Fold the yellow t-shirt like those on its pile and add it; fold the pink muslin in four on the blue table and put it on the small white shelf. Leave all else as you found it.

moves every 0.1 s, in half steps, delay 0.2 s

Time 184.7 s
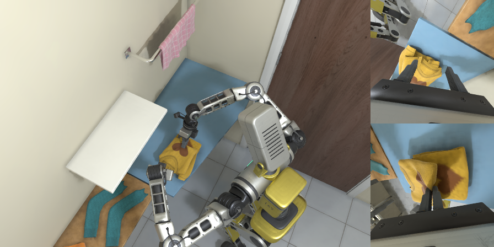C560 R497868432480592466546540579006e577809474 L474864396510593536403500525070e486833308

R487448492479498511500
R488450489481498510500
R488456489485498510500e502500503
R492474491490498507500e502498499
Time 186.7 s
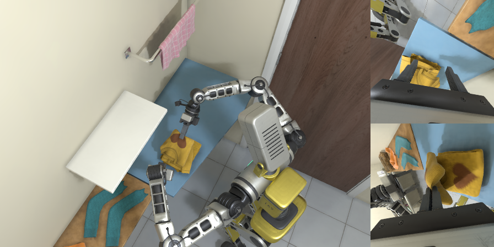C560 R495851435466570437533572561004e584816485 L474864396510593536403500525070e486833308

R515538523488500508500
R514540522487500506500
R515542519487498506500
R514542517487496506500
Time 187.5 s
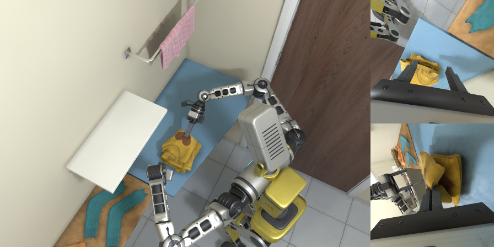C560 R500866445461554425525584548004e593834496 L474864396510593536403500525070e486833308

R504516502
R501506502
hold
hold
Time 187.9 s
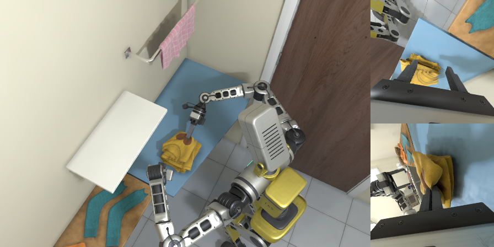C560 R502873446460547421521588542004e595841497 L474864396510593536403500525070e486833308

hold
R502506499
R502508499498500501515
R502504499498500501506
R499498498500500500507
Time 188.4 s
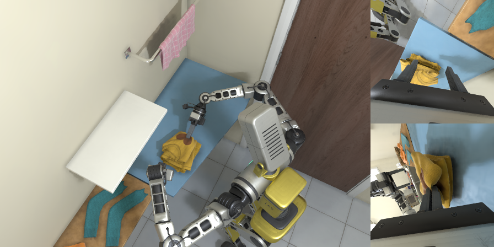C560 R502873446461547421521588542004e595841498 L474864396510593536403500525070e486833308

R498494497
R497492495
hold
R500496500
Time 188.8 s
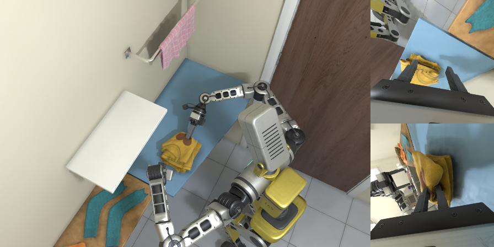C560 R502873446460547421521588542020e595842498 L474864396510593536403500525070e486833308

R504496507
R509494513
R510494519
R513494523
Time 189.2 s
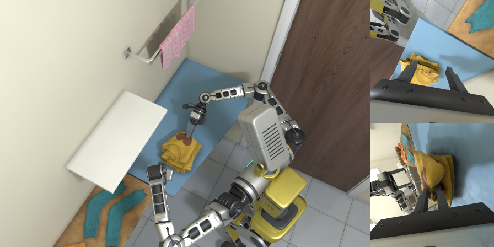C560 R502872446460547421521588542020e595841498 L474864396510593536403500525070e486833308

R515490526
R516486528
R514482529
R514476529
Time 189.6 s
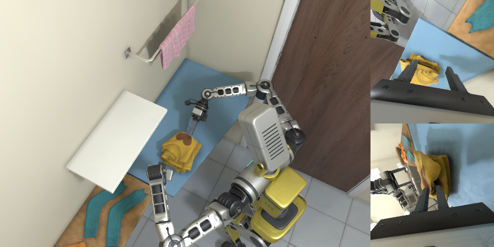C560 R505870451460547421521588542020e599841499 L474864396510593536403500525070e486833308

R514470525
R511468521
R508478512
hold
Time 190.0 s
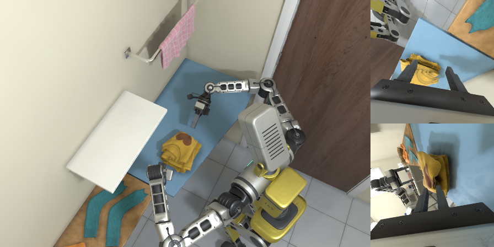C560 R508866457460547421521588542020e602839500 L474864396510593536403500525070e486833308

hold
hold
L509494513504500499500
L516490528511502498491
L522488538514504496500
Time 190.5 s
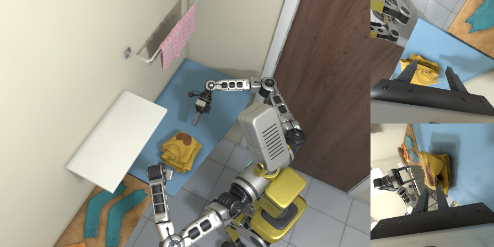C560 R509863458460547421521588542020e603838500 L474864396510593536403500525070e486833308

L524488544517504493494
L527486552520502494500
L530486557523504495494
L533488562523504495500
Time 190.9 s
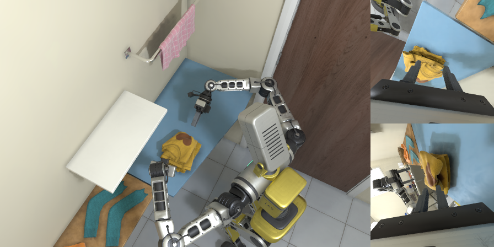C560 R509863458460547421521588542020e603838500 L478862403513589545404500527055e485832310

L536490565522504493493e492480520
L537494567517506493500e489470531
L537498567512508497494
L536502570509508496500
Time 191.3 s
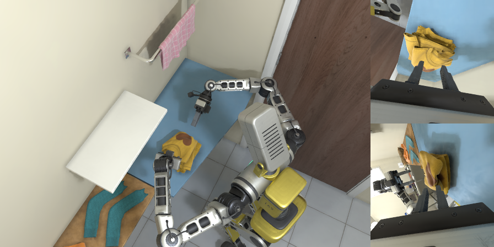C560 R509863458460547421521588542020e603838500 L484860414517581556404500530042e483828314

L533500569509508496494
L531502566509508496500
L530502560508506497500
L525508553503508501500
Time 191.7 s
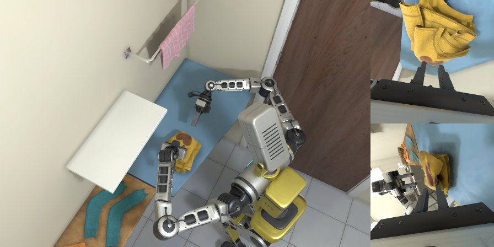C560 R509863458460547421521588542020e603838500 L492860429523575562406501535030e480822325

L521514546499510503496e493480555
L515520538497510502500e496484548
L513522530497508502500
L508524519495506503500
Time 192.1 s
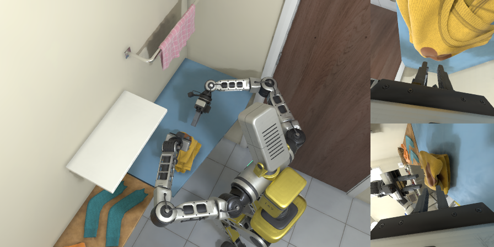C560 R509863458460547421521588542020e603837500 L499861443528573562409500542026e478818337

L504524509495504503508
L501526502496504501500
L502526499498504501508
L502524499
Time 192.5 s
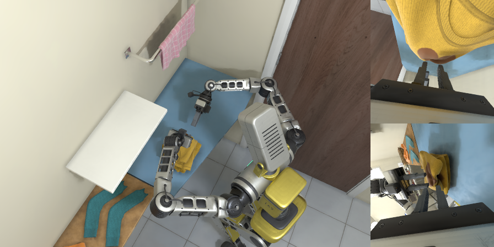C560 R509863458460547421521588542020e603838500 L501866447530576558411500546034e477817344

L503520498500502500510
L502518496
L501516497500500500510
L502512499
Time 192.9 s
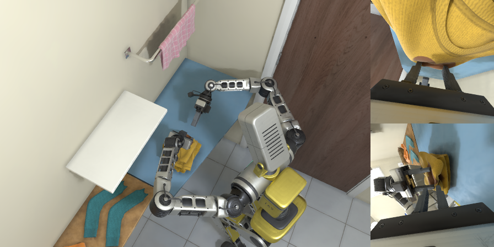C560 R509863458460547421521588542020e603838500 L501871447530576557412500548052e476819345

L503508498500500500510
L504506495
L501504494500500500510
L501502497
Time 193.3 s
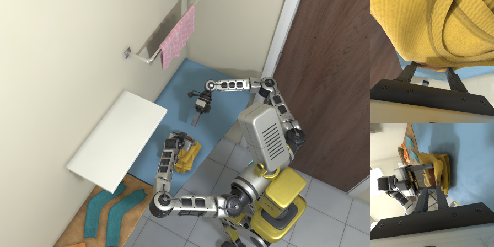C560 R509863458460547421521588542020e603838500 L501874447531576557412500548072e476819345

L501502497500500500508
hold
L501500497500500500505
L501500497
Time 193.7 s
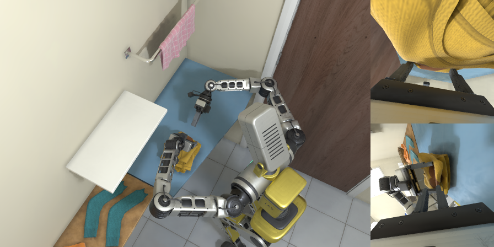C560 R509863458460547421521588542020e603838500 L502874446531576557412500548089e476820344

hold
hold
hold
R502498499505500497500 L500494500
R505496497510502493505e501470497 L500486500502500499500
